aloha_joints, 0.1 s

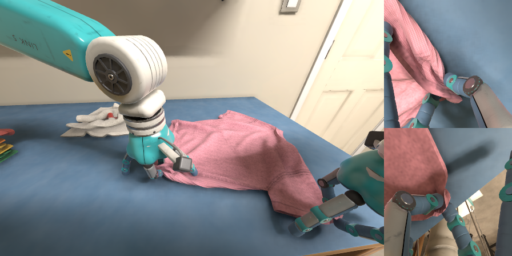R joints 81 60 -106 140 64 -65 -87, 267 -218 30, 0 0 -100, -99 -14 0, 0, tips 0 -15 121, 83 0 119, 0 -2 122, -76 0 122. L joints 82 35 -95 115 -110 71 -78, 355 87 20, 9 0 -100, -100 -3 -9, 0, tips 0 1 123, 77 0 121, 0 -12 123, -76 0 122. Torso joints 439. Base. Head 3 32. Camera 167 4 254, 85 4 -52, 5 -100 0
[1.427, 0.608, -1.657, 2.000, -1.913, 1.235, -1.353, 0.00, 0.000, 0.001, 0.123, 0.077, 0.000, 0.121, 0.000, -0.012, 0.123, -0.076, 0.000, 0.122, 1.413, 1.043, -1.842, 2.443, 1.115, -1.136, -1.513, 0.00, 0.000, -0.015, 0.121, 0.083, 0.000, 0.119, 0.000, -0.002, 0.122, -0.076, 0.000, 0.122, 0.439, 0.000, 0.000, 0.000, 0.050, 0.551]

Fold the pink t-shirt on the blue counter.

[1.440, 0.623, -1.642, 2.022, -1.880, 1.246, -1.352, 0.00, 0.000, -0.024, 0.101, 0.077, 0.000, 0.122, 0.000, 0.024, 0.092, -0.076, 0.000, 0.122, 1.413, 1.043, -1.842, 2.442, 1.115, -1.136, -1.514, 0.00, 0.000, 0.007, 0.106, 0.085, 0.000, 0.117, 0.000, -0.032, 0.090, -0.076, 0.000, 0.122, 0.439, 0.000, 0.000, 0.000, 0.048, 0.551]
